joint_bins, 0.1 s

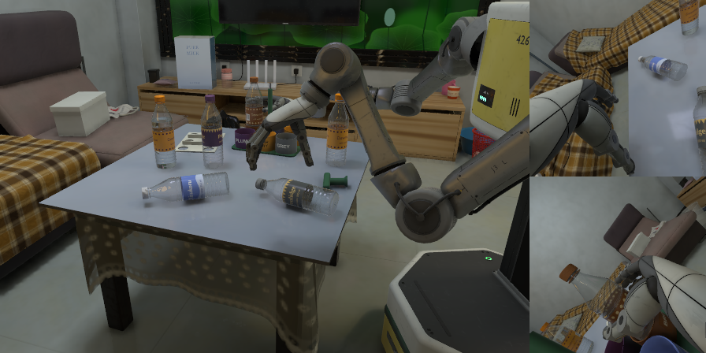R joints -1 52 20 71 133 -25 6, 612 -702 628, 82 57 -1, 57 -82 0, 82, tips 11 2 134, 25 100 135, 7 100 136, -11 101 131. L joints 40 -5 -30 110 -7 -115 38, 597 0 684, 0 0 -100, -100 0 0, 104, tips 9 10 133, 25 -112 135, 6 -113 135, -11 -113 131. Torso joints 423. Base. Camera 692 850 1022, -6 -91 -40, -100 7 0

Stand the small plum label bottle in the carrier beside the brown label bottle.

122 133 131 130 134 126 128 241 128 126 128 128 129 128 128 129 128 128 129 128 128 128 128 128 128 128 128 255 128 128 128 128 128 128 128 128 128 128 128 128 128 128 128 128
